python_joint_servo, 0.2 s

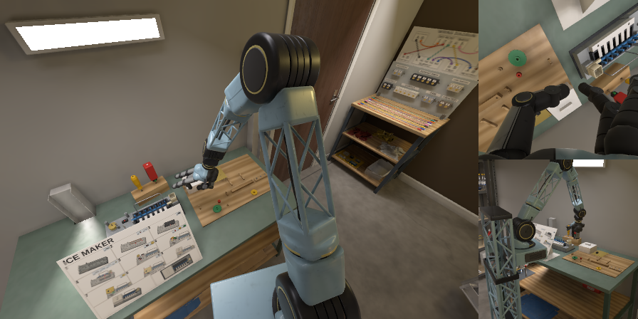R joints -3 32 15 119 24 22 -83, 629 238 177, 9 32 -94, 22 92 34, 18, tips 0 8 163, 30 125 156, 0 50 178, -30 127 155. Torso joints 632. Base. Camera 20 184 928, 71 -17 -69, -24 -97 0
arm.servo_j([-0.044, 0.563, 0.267, 2.069, 0.423, 0.385, -1.456])
arm.gripper.move(0.018)
arm.move_thumb(0.000, 0.008, 0.163)
arm.move_index(0.030, 0.125, 0.156)
arm.move_middle(0.000, 0.050, 0.178)
arm.move_ring(-0.030, 0.127, 0.155)
torso.move(0.632)
base.move(0.000, 0.000, 0.000)

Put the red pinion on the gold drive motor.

arm.servo_j([0.059, 0.612, 0.245, 2.066, 0.563, 0.437, -1.824])
arm.move_ring(-0.030, 0.128, 0.154)
